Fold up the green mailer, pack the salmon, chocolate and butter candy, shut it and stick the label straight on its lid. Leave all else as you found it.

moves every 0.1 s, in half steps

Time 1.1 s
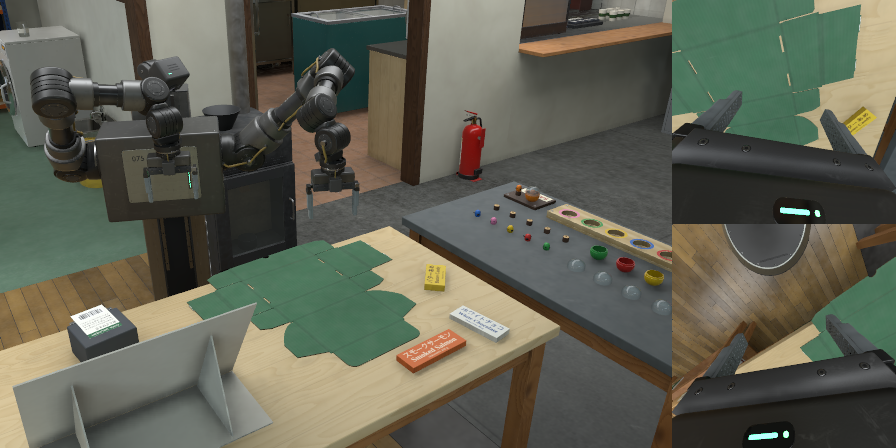C526 R389676646500600500598500520110e328598629 L498685638500600500598500520110e497600700

hold
R500496500 L500496500
R500490500e500490500 L500488500e500490500
R500478500e500478500 L500478500e500478500
R498466501e500464497 L498466501e502464499
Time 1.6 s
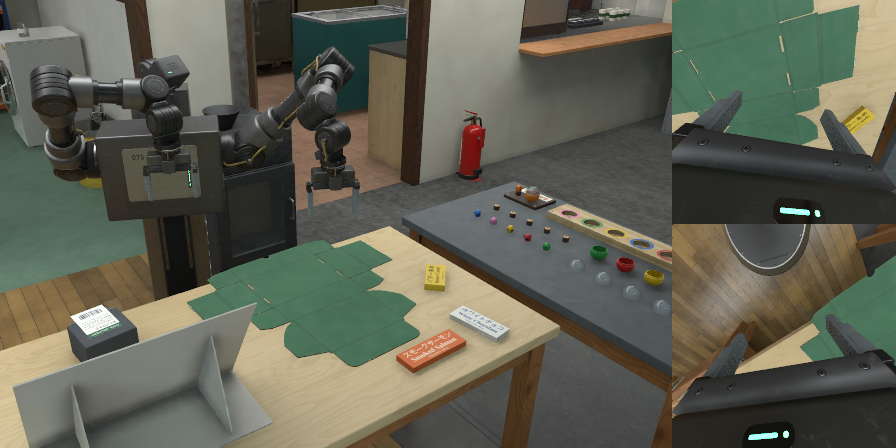C526 R389674646500600500598500520110e327596630 L498682638500600500598500520110e497598700

R498456501e500456500 L498456501e500456500
R498446501e498450504 L498446501e498450501
R500442500e497448505 L500440500e494448502
R500444500e498450504 L500444500e496450501
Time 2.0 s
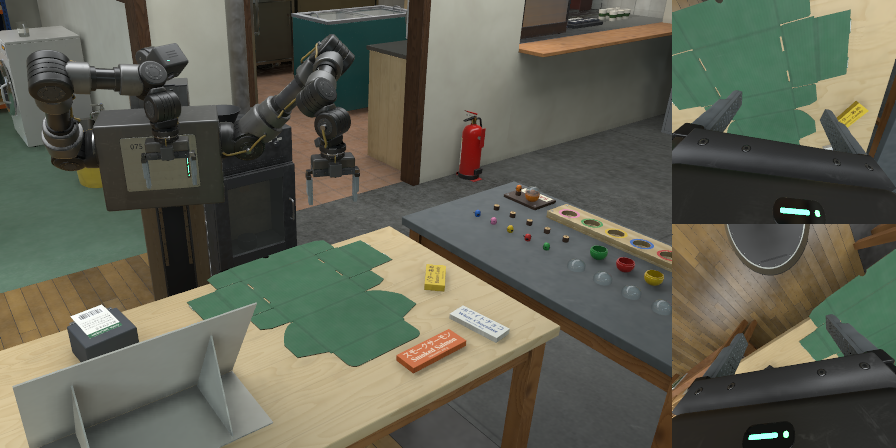C526 R389664646500600500598500520110e327587630 L498673638500600500598500520110e497589700

R500452500e498454501 L500452500e497452500
R500458500e502456499 L500458500e502456499
R500456500e502454499 L500456500e502454499
R500452500e500452500 L500454500e502454499
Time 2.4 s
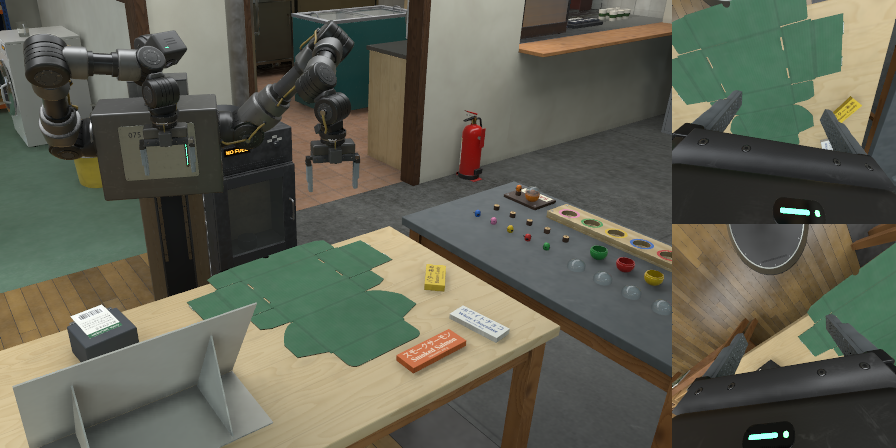C526 R389655646500600500598500520110e327578630 L498664638500600500598500520110e497580700

R500454500e500454500 L498454501e502454499
R497454500e500454500 L498454501e500454500
R499454498e500454500 L500452500e500452500
R500454500e500454500 L500454500e500454500
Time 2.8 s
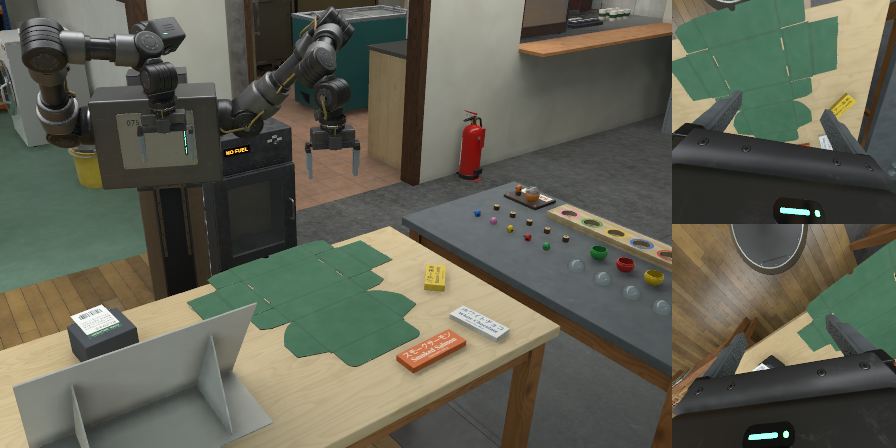C526 R388646646500600500598500520110e327569630 L498655638500600500598500520110e497571700

R500454500e500454500 L500454500e500454500
R498454501e500454500 L500454500e500454500
R498454501e500454500 L500454500e500454500
R500456500e502454499 L499454498e502454499
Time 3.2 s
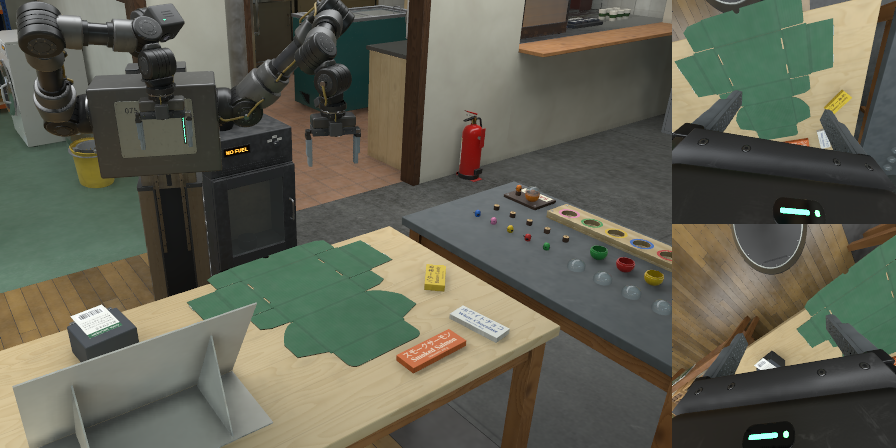C526 R388637646500600500598500520110e327560630 L498646638500600500598500520110e497562700

R500452500e502454499 L497454500e500454500
R500454500e500454500 L500454500e500454500
R500454500e500454500 L500454500e500454500
R500458500e502456499 L500456500e502456499
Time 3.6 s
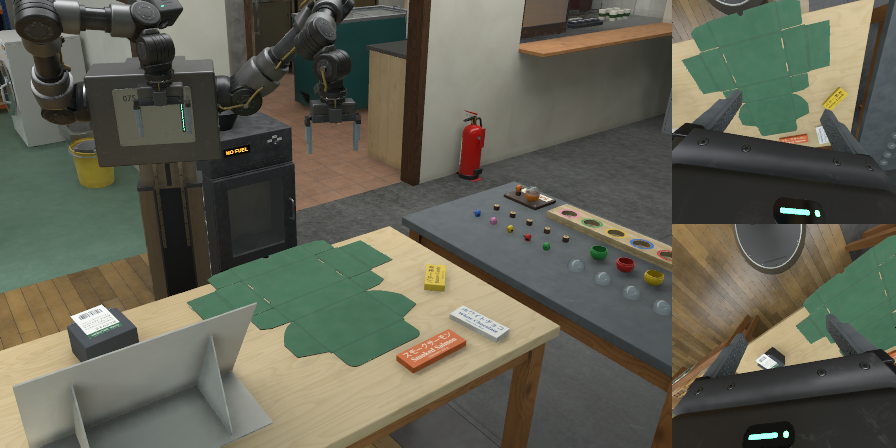C526 R389629646500600500598500520110e327551630 L498637638500600500598500520110e497553700

R500460500e502458496 L498460501e504458499
R498470501e502464493 L498470501e504464499
R500480500e502476496 L500482500e504476499
hold
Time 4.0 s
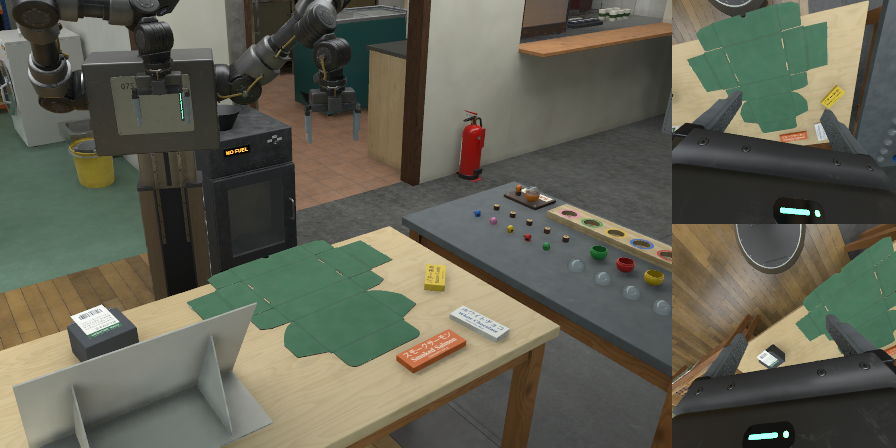C526 R388622646500600500598500520110e328544629 L498631638500600500598500520110e498546700

R500498500
hold
hold
L498496501
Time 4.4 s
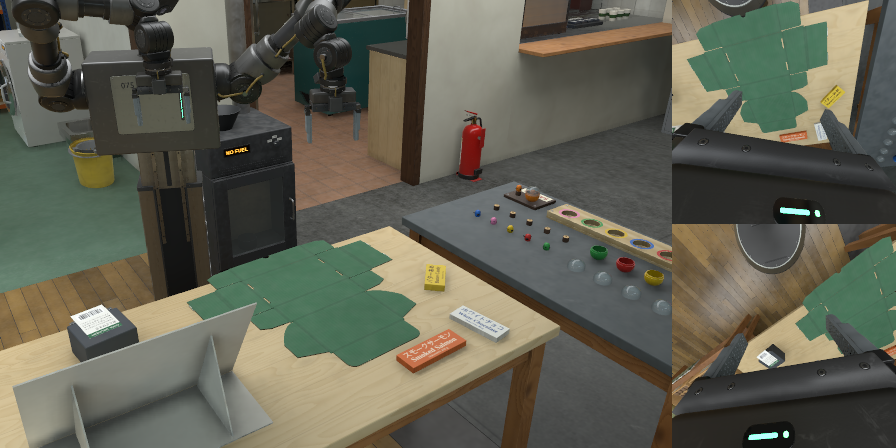C526 R389622646500600500598500520110e328544629 L498631638500600500598500520110e498546700

hold
L501498502
L507500505498500501500
L514500512496502501500
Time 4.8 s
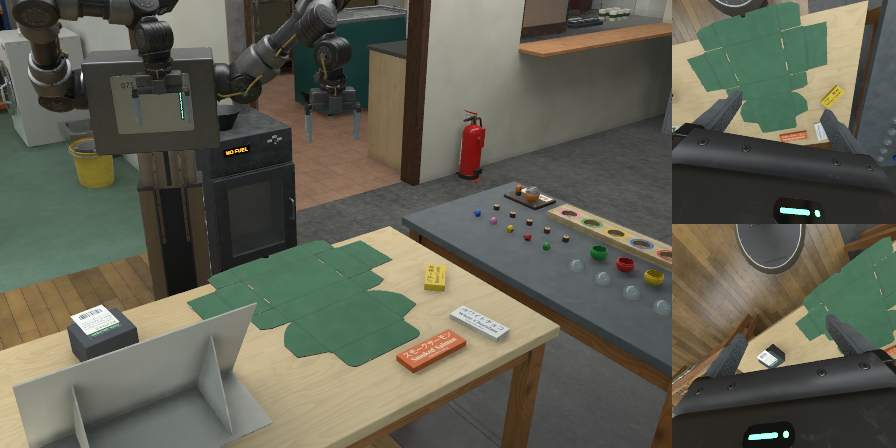C526 R389622646500600500598500520110e328544629 L498631638500600500598500520110e498546701

L523502520494502502500
L531506529492504503500
L536510535491506505500
L538516541488508504500
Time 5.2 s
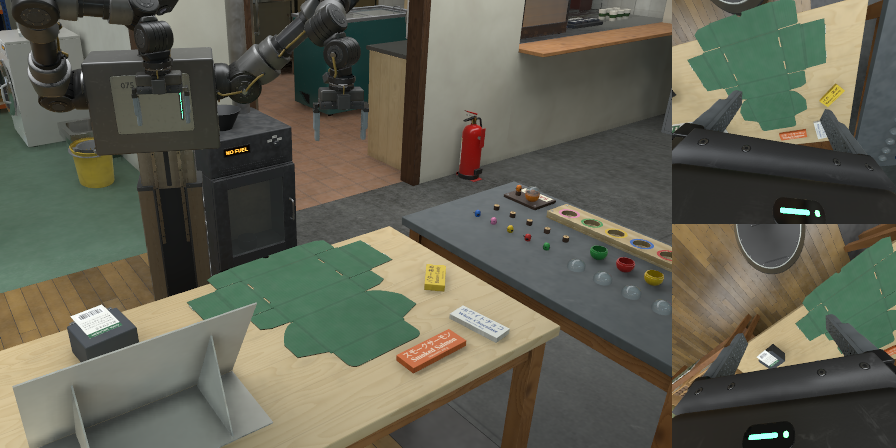C526 R388622646500600500598500520110e328544629 L504632643498600495598503517110e502550709

L538524544487510506500
L533534545485514510500
L525544541483518511500
L516556536483522511500
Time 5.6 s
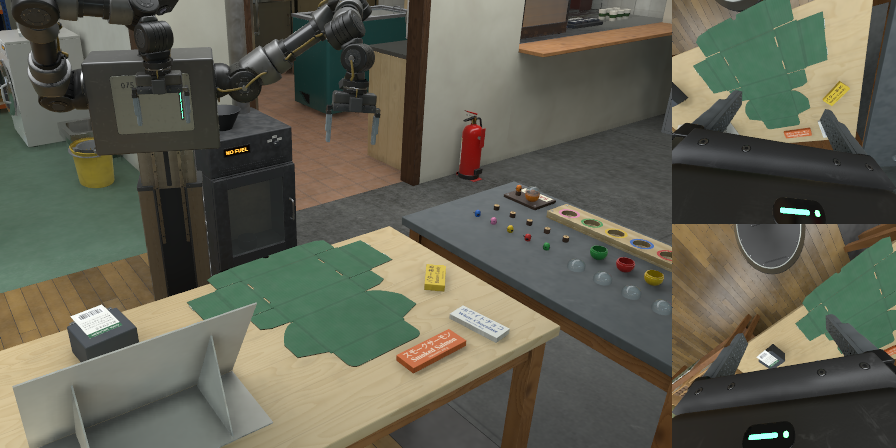C526 R389622646500600500598500520110e328544629 L510638651491598485599510508110e511561724

L504566528480526511500
L488574514479532512500
L469578499477538510500e540618537
L451578483476544509500e537626514
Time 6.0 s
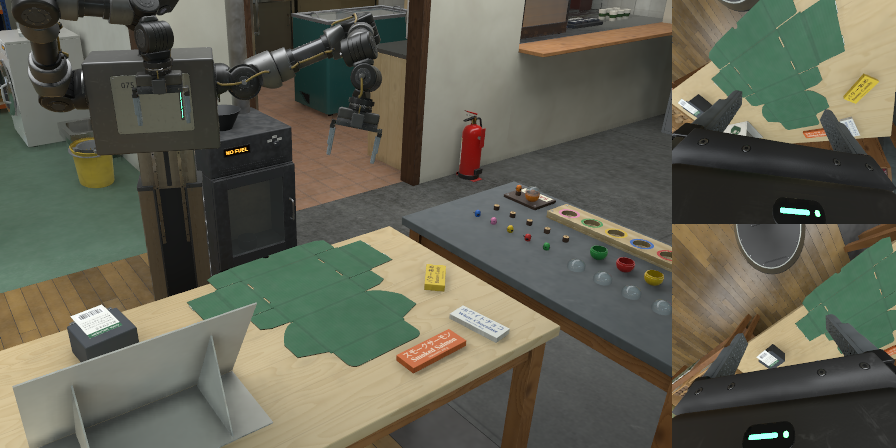C526 R389622646500600500598500520110e328544629 L509652655479594475597517485110e519582734

R499500498 L433576467473550508500e533632494
L416570452471556505500e529630475
L399560440470560504500
L387546431469564499500e514618430
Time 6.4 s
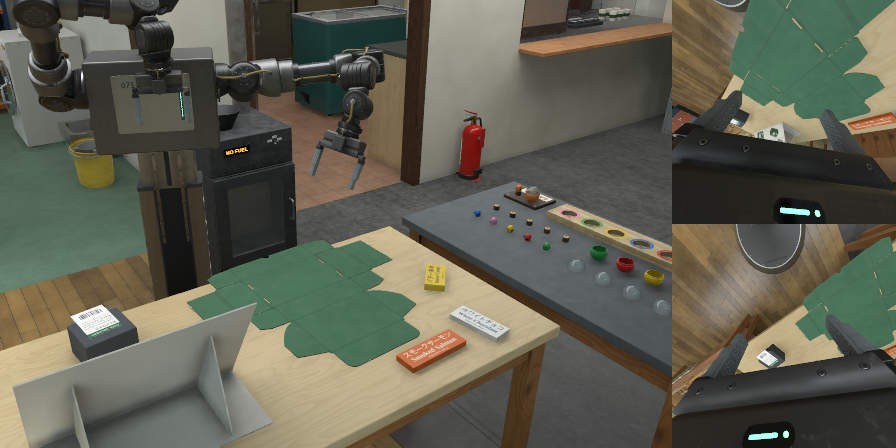C526 R389622646500600500598500520110e328544629 L494665646465588467585515449110e525606730

L378532426466568496500e506602411
L371518424463570491500e499580399
L369504428463568489500e491564389
L371494434462568487500e484550383
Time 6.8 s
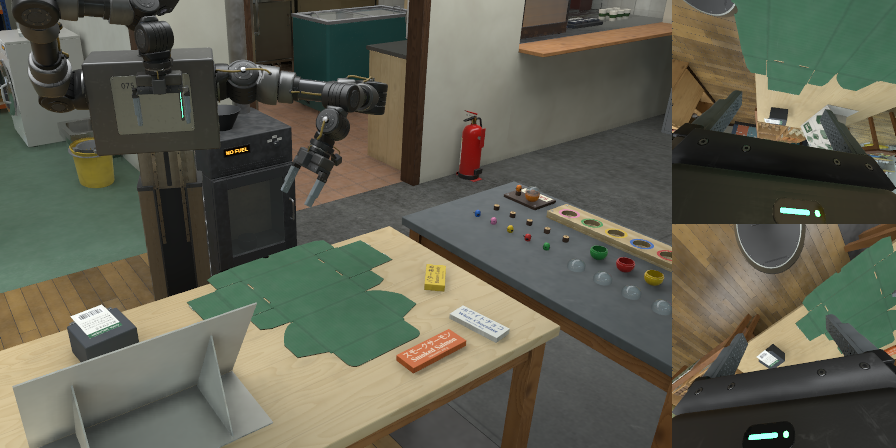C526 R389622646500600500598500520110e328544630 L470670632453582466553495415110e525624711

L377486442464566483500e479530384
L385482451464564480500e474512383
L394476459465560479500e472500394
L403474467467556480500e470490404
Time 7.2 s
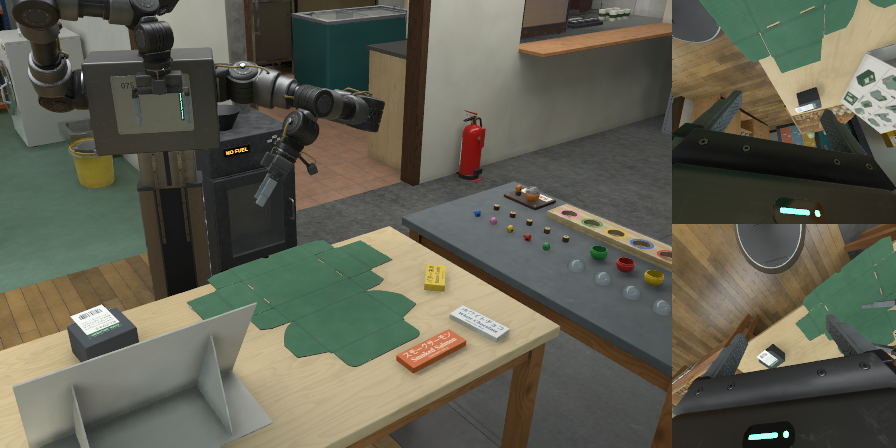C526 R389622646500600500598500520110e328544630 L448667622449580468511469405110e520628689

L413476474469550481500e470482414
L427480482472544481500e470476424
L440482486478536482500e473474434
L454484490480530485500e475480449
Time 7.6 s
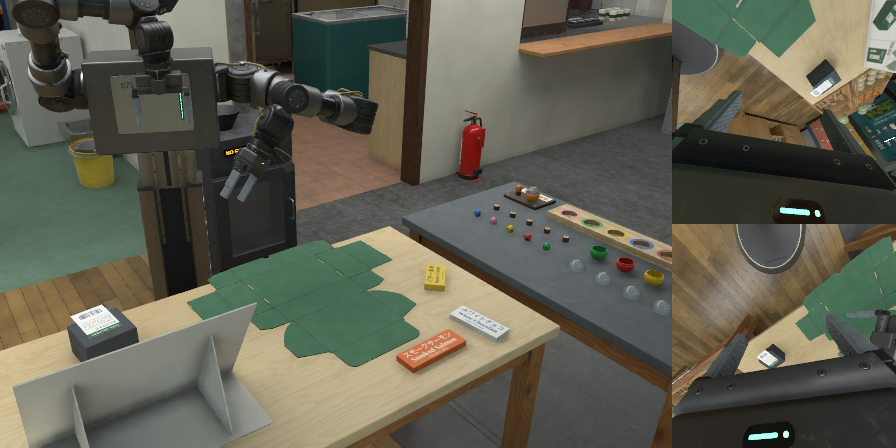C526 R389622646500600500598500520110e328544629 L433663618450581469477453415110e514623673

L467488493486522488500e479484461
L476490496491516492500e489484476
hold
L496496498497504500500
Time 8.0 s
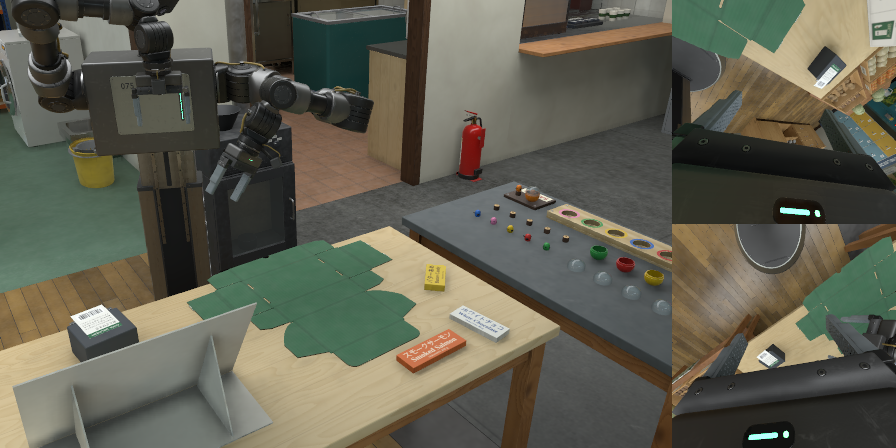C526 R388622646500600500598500520110e327544630 L427661617451582469465449422110e511620667

hold
L500500500500500500500
hold
R499500498500502500500
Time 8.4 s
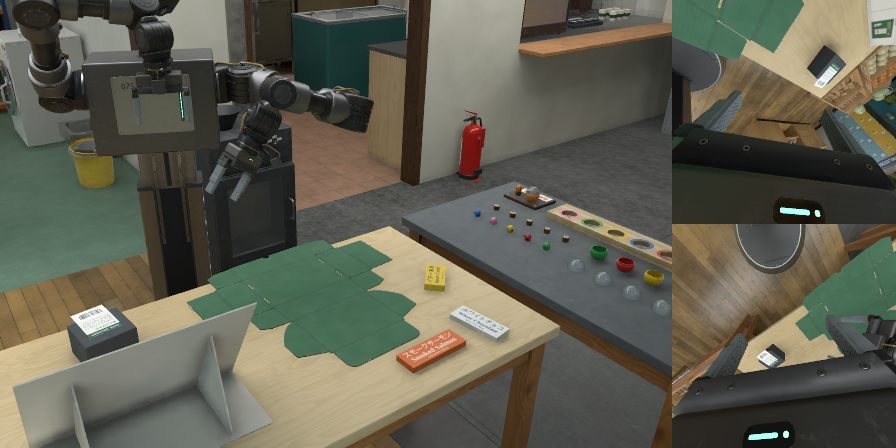C526 R389622646500600500598500520110e327544630 L427661617451581469464449422110e511620667

R491506492499516498500e490492500 L500500500497508490500
R481516482497536500497e480490498 L501500502493516478493e487462477
R465528469496564498500e469502484 L501502502487530462500e475430459
R452538456495586497500 L503504500486542450487e463406447
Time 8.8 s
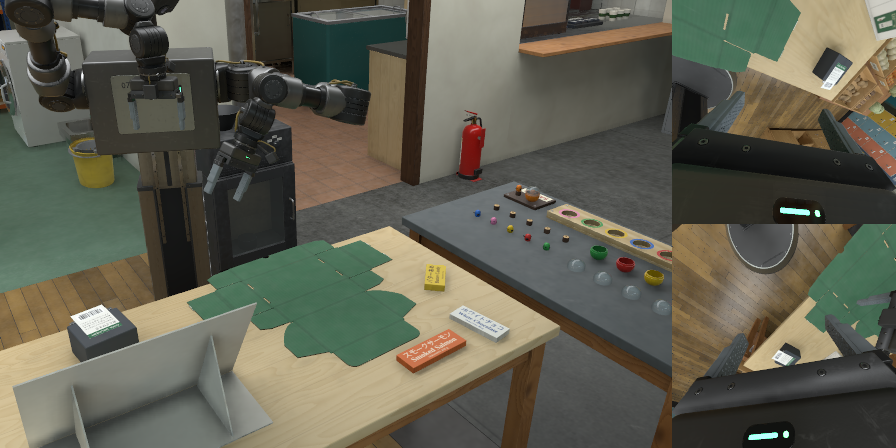C526 R385626642500600498600500490107e324543629 L428661617461587470446452431098e509614663

R444544445492600493496 L504502499486552440500e445388437
R442546444492604493495 L506502498490554439496e430380438
R444546445493604491500e454524468 L507502499493554439500e420378444
R446546448493604491500e454512480 L508502501497554441497e409382450
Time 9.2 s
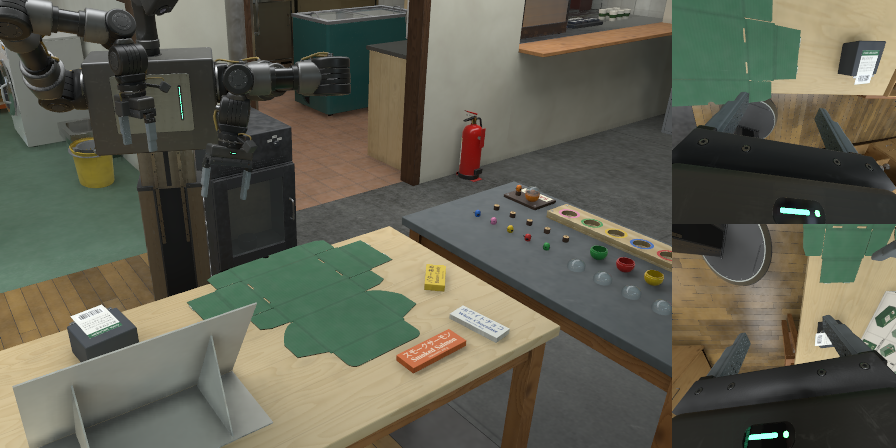C526 R374635631502600492571493430102e315549621 L429662617488595473411477460090e497592652

R447544450494604489500e452514482 L507502502500546449500e412400460
R446544448493606488496e454522478 L506500501502536460500e424422471
R445546447493604485500e452532472 L503500500503522478500
R447546445493604485500e452534472
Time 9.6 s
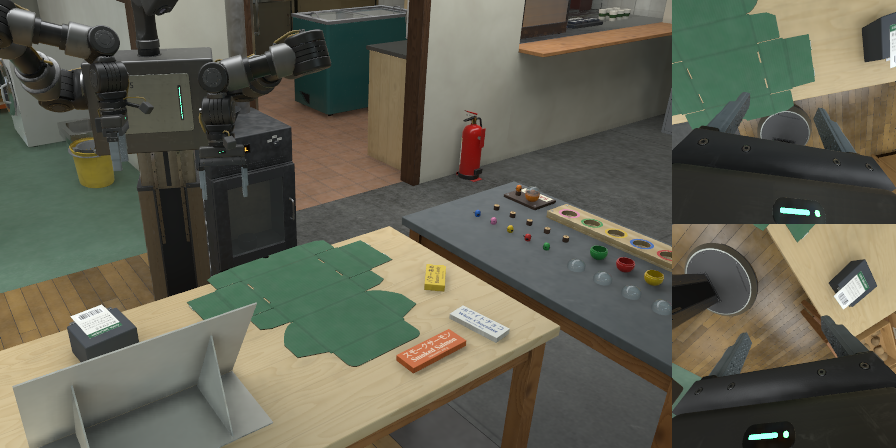C526 R363644621503599486509486401098e306553617 L430662617505597475402500481090e483577646

R448546447496604482500e450538473
R448546447495604481495e450538476
R446546448495604481500
R443546448495602478500 L498500501
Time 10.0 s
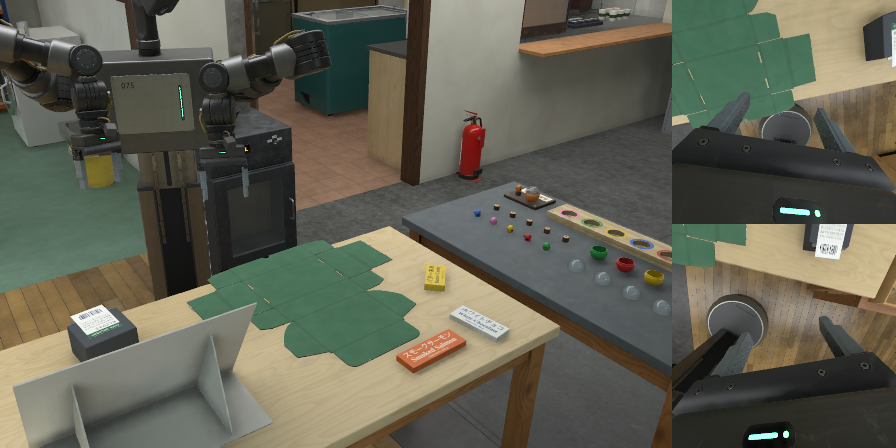C526 R353653611504598481442487420093e296561612 L430662617504597475402500481090e483577645

R445544447495602478500
R445544447496600475497
R456538454497588480500e456534489
R465530466496568482500e465524495
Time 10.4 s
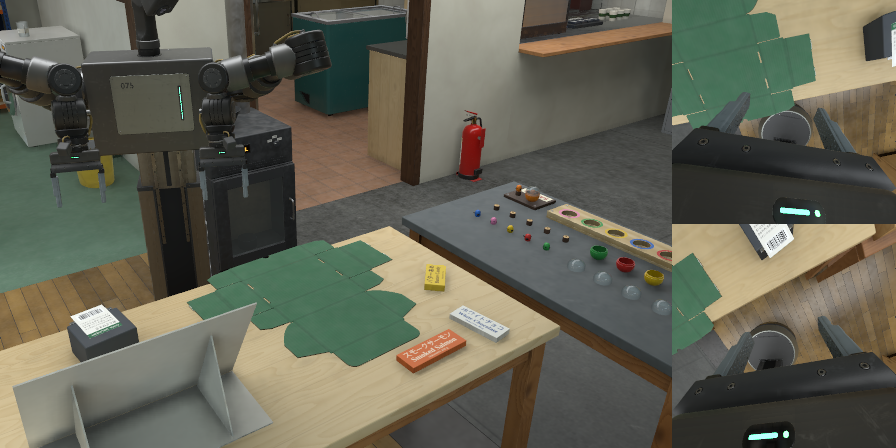C526 R343661601505597476405497469090e286569608 L430662617504597475402500481090e483577646

R479516481497540490500
hold
R499500498
hold
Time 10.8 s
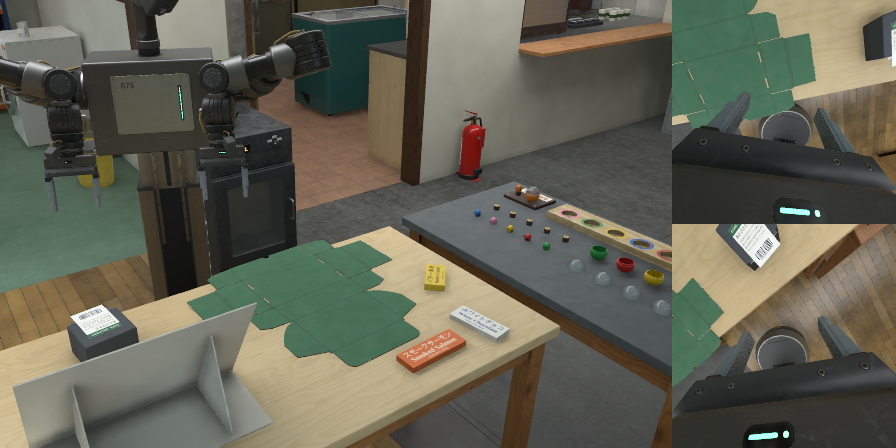C526 R342662600505596474402500481090e283571608 L430662617504597475402499481090e483577646

hold
B497500503
B487500515
L500498503499500498500 B474499532
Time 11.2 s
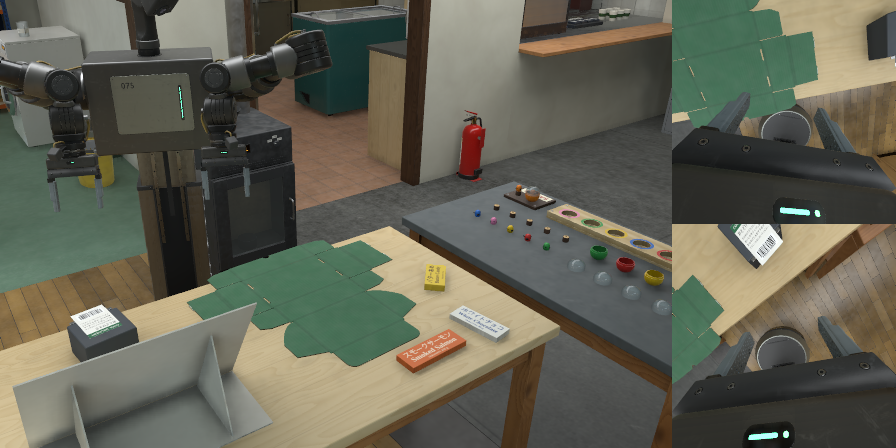C526 R344663601506597475402500478090e285571609 L432663621505597476402500478090e484577649

R502496509500500500500 B467499543
R506492513 L504494515 B470499538
B481500523
R498504494 B494500511
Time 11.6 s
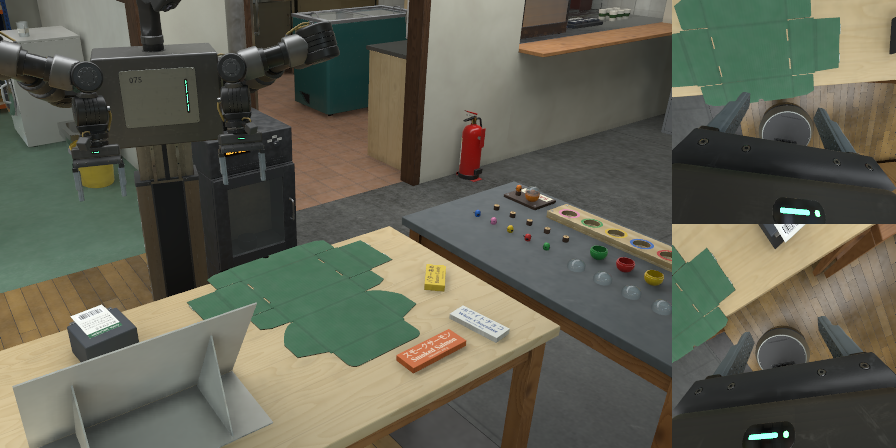C526 R354661614508596474405500469090e294571612 L439661642508596474405500469090e487577673

R494510482 L495506481 B501500512
B502500524
R503500500 B501500538
B500500549
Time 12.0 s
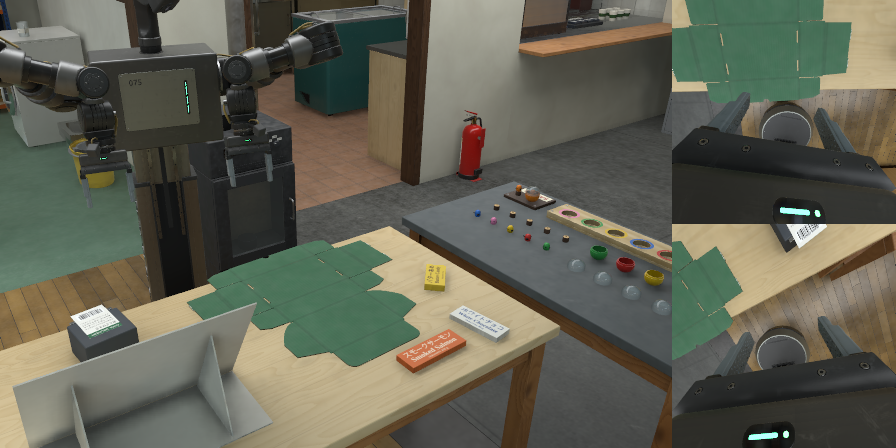C526 R362663610510597477408501462090e302571608 L446662644510597476408500462090e491577681

R507492512 L506498513 B499500559
L504500505 B499500568
R501504494 B500500573
B500500578
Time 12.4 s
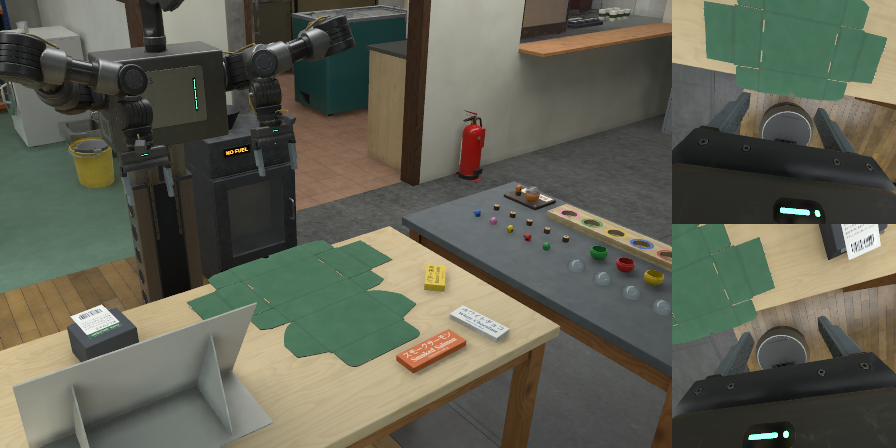C526 R388662613515597479417500444090e327571600 L462662664515597478417500444090e499577707

B500500579
B500500580
L501498504500498500500 B500500578
B500500576
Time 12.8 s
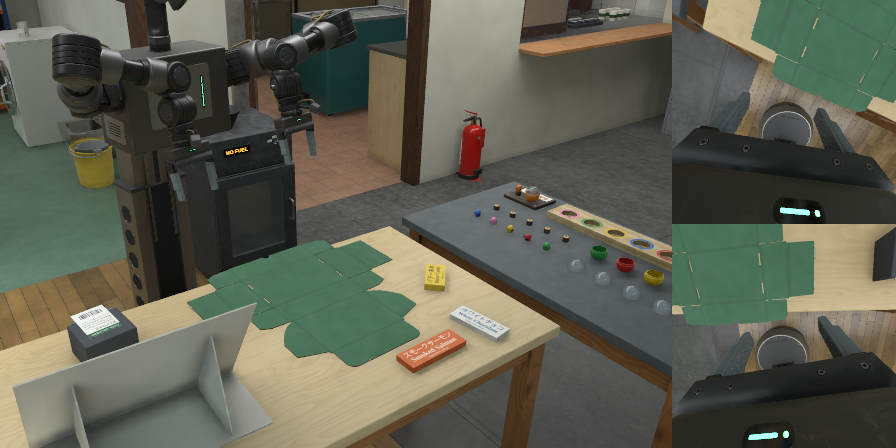C526 R415662624519597483432500426090e359571595 L476662690519597482433500426090e501577740

L498500497 B500500569
B500500562
B500500553
B500500542
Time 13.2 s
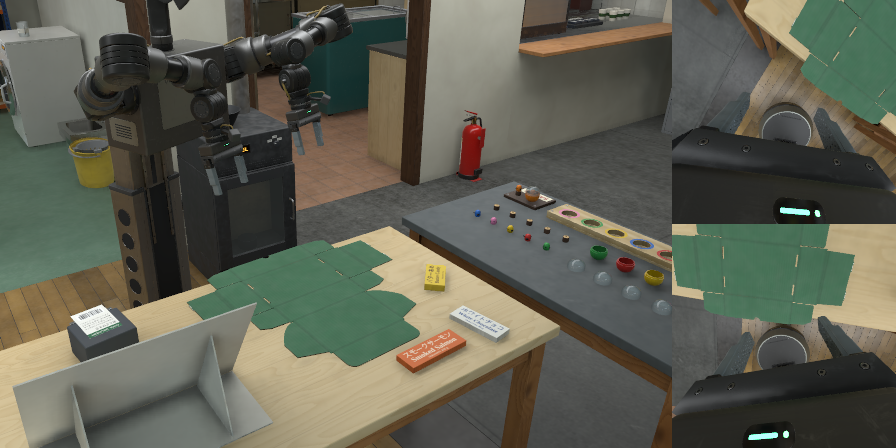C526 R433662634522597486446500416090e385571598 L482662710522597486446500416090e498577765

B500500531
R498500497 L498500497500502500500 B500500518
R496500495 B502500504
R496500495 L498500494 B511500488
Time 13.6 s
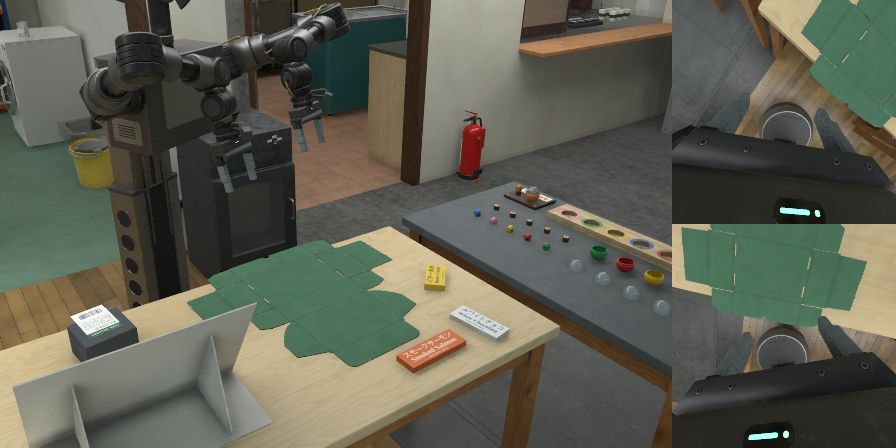C526 R437662637523597487450500414090e393571599 L483662715522597487449500414090e496577774

B525499469
R502502493 L504502492 B540498452
B551497440
B556497436
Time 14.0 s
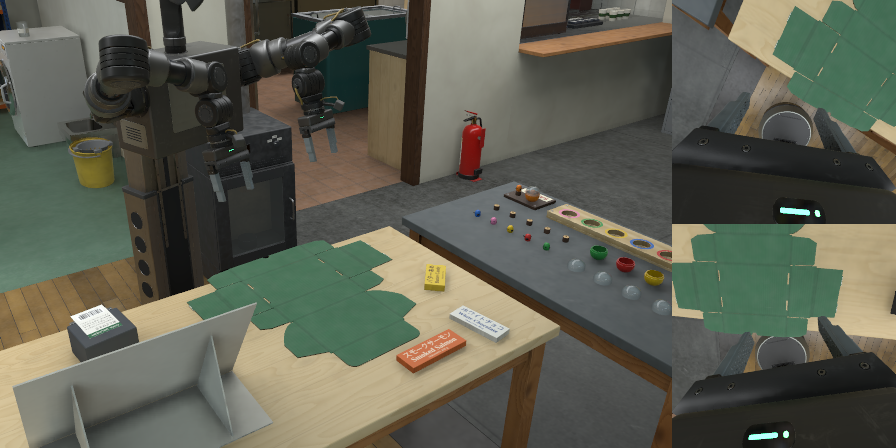C526 R437662617520597484438500422090e388571588 L493662687520597484437500422090e512577748

B555497437
R494498502 B549497442
B537498455
R495496507 B523499474
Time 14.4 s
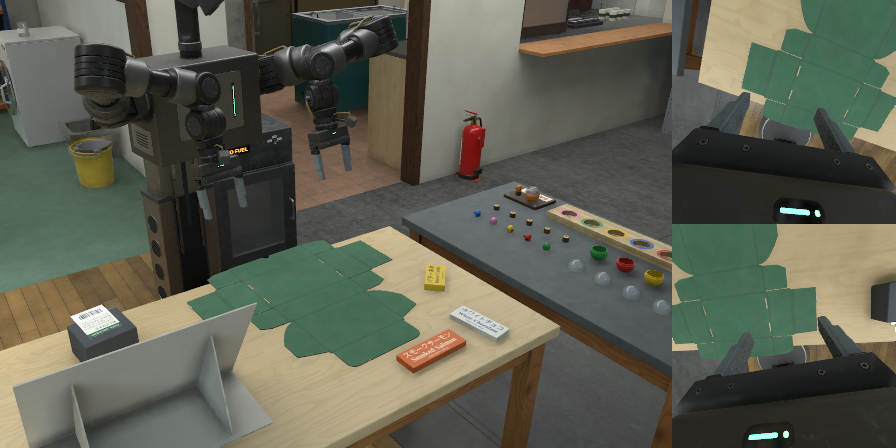C526 R433663595518597482426501432090e379571574 L500663656517597481426500433090e529577711

hold
R502496512 L500496510
hold
hold
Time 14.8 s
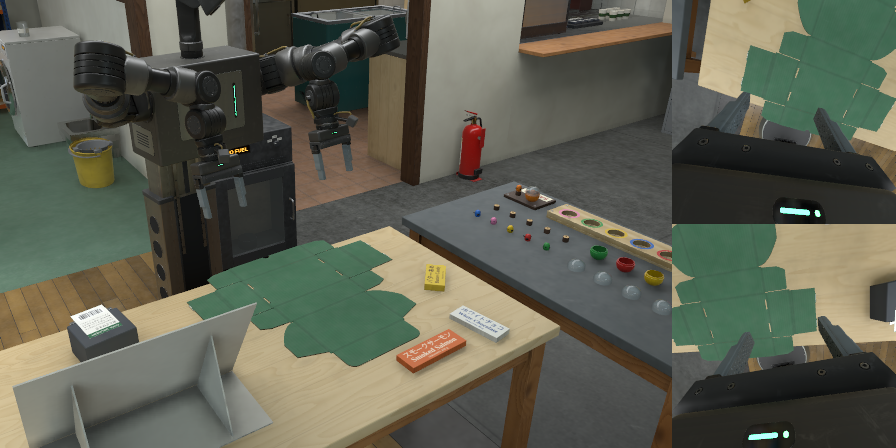C526 R434662596518597481426500433090e380571572 L500662657517597481426500433090e531577707

hold
hold
R500500497
hold
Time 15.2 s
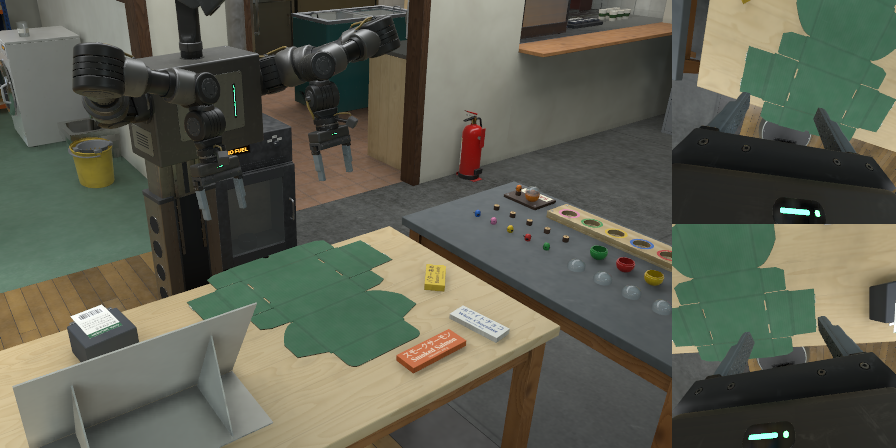C526 R434662595518597481426500433090e380571572 L500662655517597481426500433090e531577707

hold
hold
hold
R517534486505502503500 L518532478504502505500e505520493
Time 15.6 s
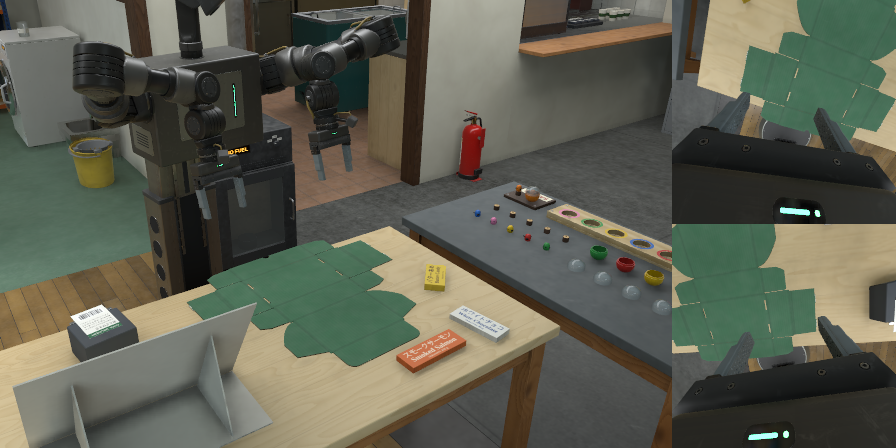C526 R434662595518597481426500433090e379571572 L500662656517597481426500433090e531577707

R537568476512504506500 L535566457507504509500e513550484
R555600466517506509500 L552596441511506514500e514576473
R565610459517506509500 L561608432514508517500e510582467
R563616457517506509500 L561612429514508517500e502586458
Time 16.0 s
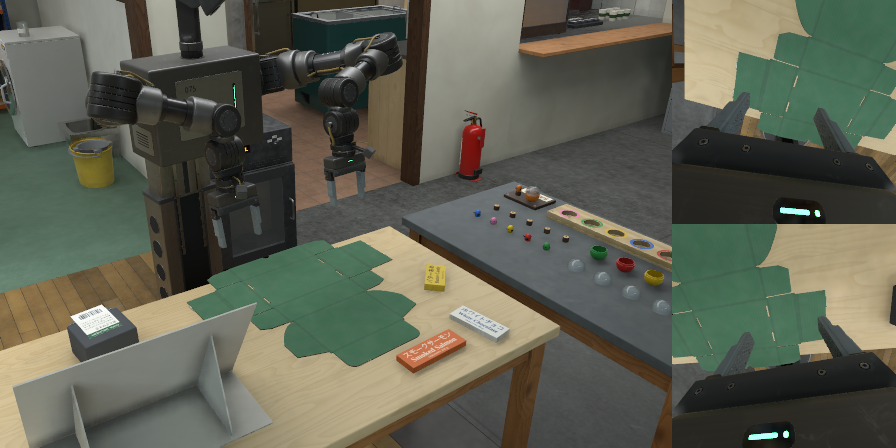C526 R444681589511599491423503436090e386585569 L510680644507599488423498436090e533588703

R560618460517506509500 L558612431512508516500e492584448
R553618463517506509500 L551614439512506516500
R547624466517506509500 L546622446511506514500
R538628470 L537630453506504511500
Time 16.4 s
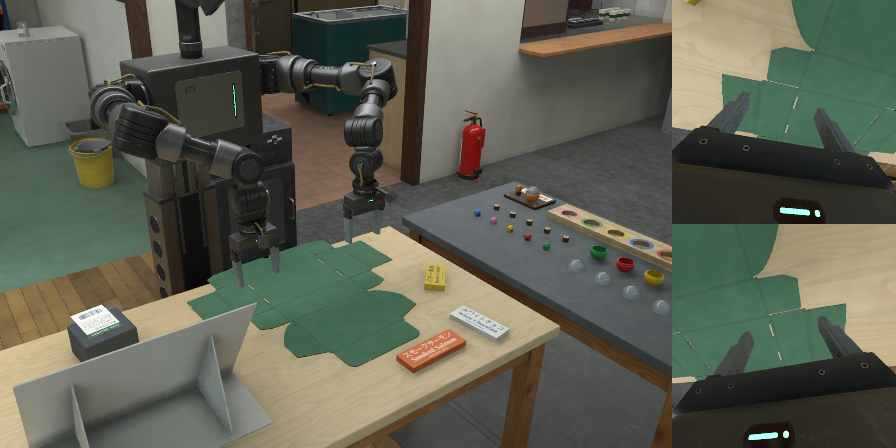C526 R454704582504600503421505439090e397603570 L520702633497600497421495439090e530605691

R527628476 L527634463
R516612485 L515622478
R508590494 L507600489
R504560499 L500566497
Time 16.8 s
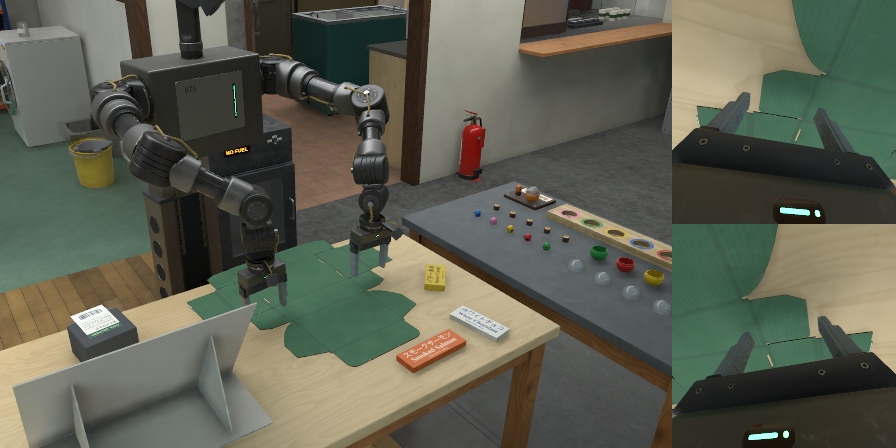C526 R457725579504600503421505439090e403620573 L522724629495600497421494439090e524622684

R500536500e508524507 L499540498499500498500
R500520500e507506505 L500522500
R500514500e505506503 L500516500
hold
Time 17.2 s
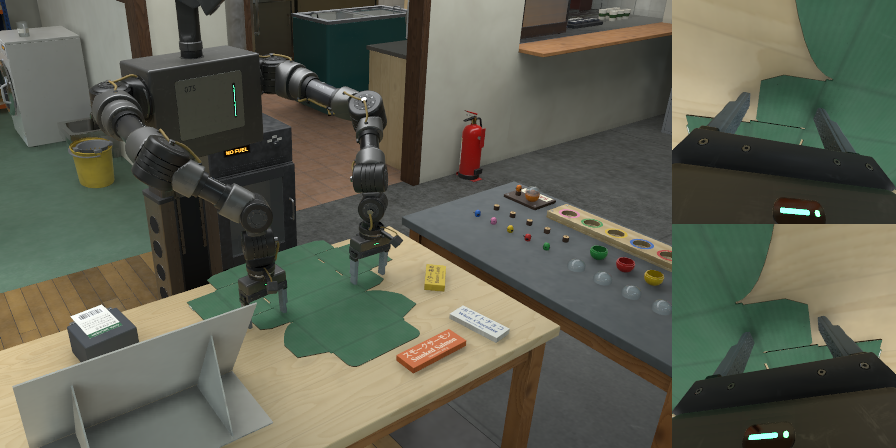C526 R457728579504600503421505439090e404622574 L523728628496600497420495440090e522626683

hold
hold
R507504505 L492504493
R512504508 L486502488
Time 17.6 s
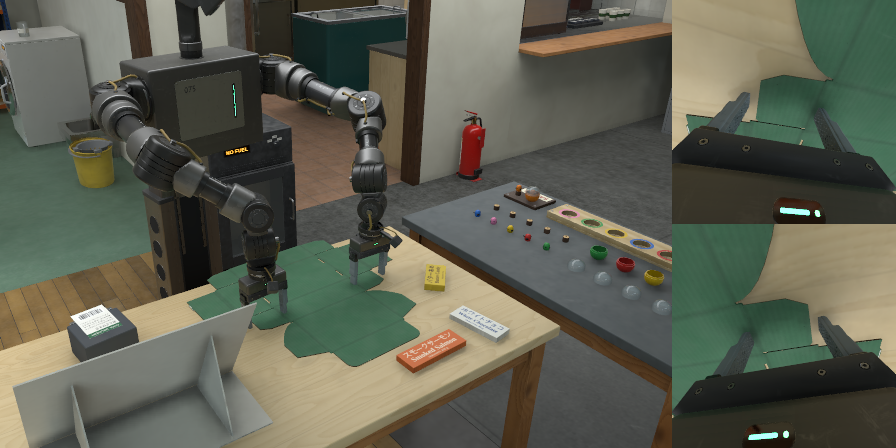C526 R457728579503600502420504439091e405623575 L522729628497600497421496439091e522626682

R517502512 L482502484
R518502514 L484502487
hold
R511502507 L493500495
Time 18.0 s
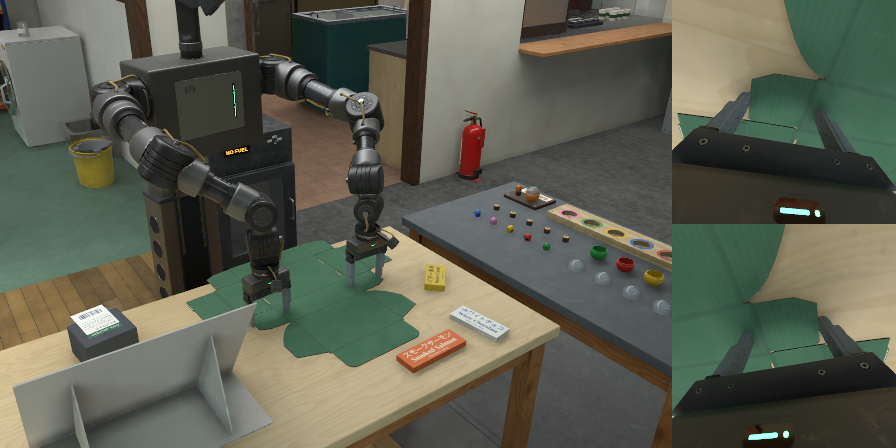C526 R459728580503600502420503440091e407623576 L520729626497600497421496439091e521626680

R511496507 L493494495
R511488507505500496500 L492486496
R511474507508500491500 L489476493493502508500
R510464510512500483500 L487466493490502516500
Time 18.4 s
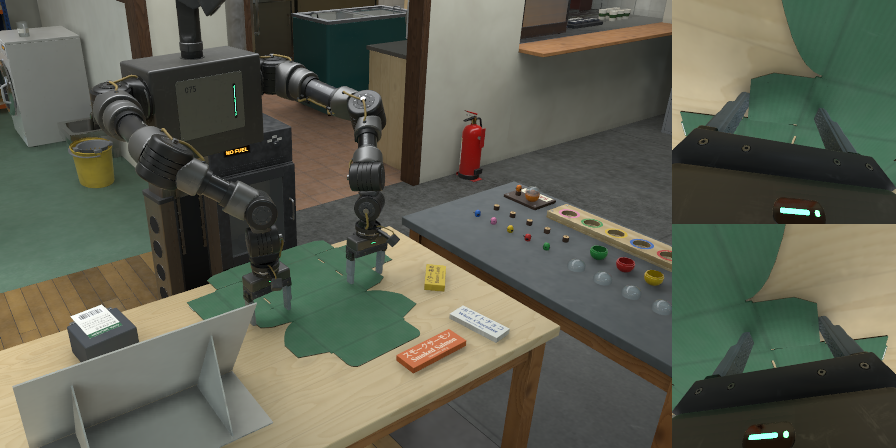C526 R459726580505600504420506440092e406622575 L520726626495600496420494440092e522625681

R513456513515500478500 L484458490485500522500
R517454515520500474496 L482454486480500526496
R521450517520500474500 L478452485478500527500
R527452522520500474492 L474454480480502526500
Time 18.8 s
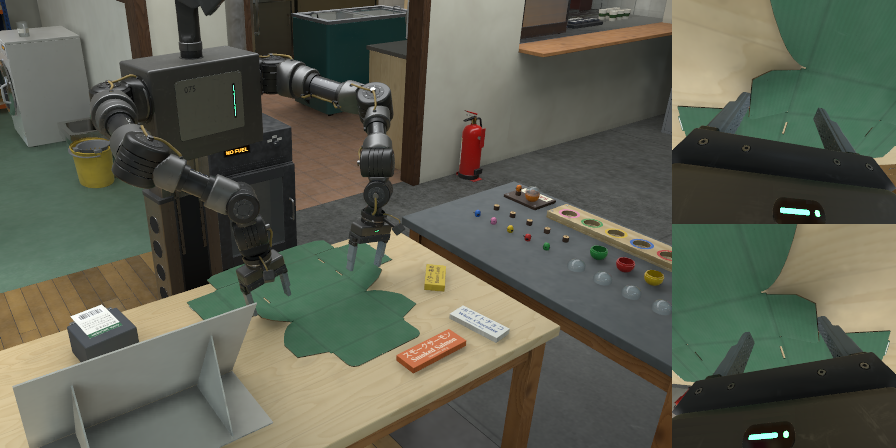C526 R460717581518597513422522442085e396619569 L519717626482597486423477441090e528622689

R533458525517498479500 L467460475485502522492
R539468530515498483487 L463470473488502517482
R543480532 L457482468
R547496537506500495484 L454498465497502505485
